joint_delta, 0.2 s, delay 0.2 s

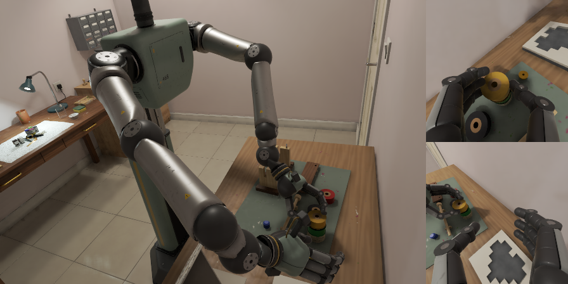R joints 70 37 -59 20 -68 32 100, 741 -367 195, 47 67 -57, 83 -55 4, 62, tips 0 -41 145, 23 39 147, 0 39 146, -23 39 146. L joints 82 -10 -138 65 -9 -36 -154, 690 -166 95, 75 -38 -54, -59 -75 -30, 40, tips 0 30 144, 23 -22 145, 0 -28 147, -23 -31 147. Torso joints 831. Base. Camera 814 -811 762, -49 71 -51, 86 49 -15

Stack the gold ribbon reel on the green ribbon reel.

R501500498500501503501501t500500500i500499499m500500500r500501500 L478503513481511498469485t500490497i500500500m500506498r500510498 B500500500
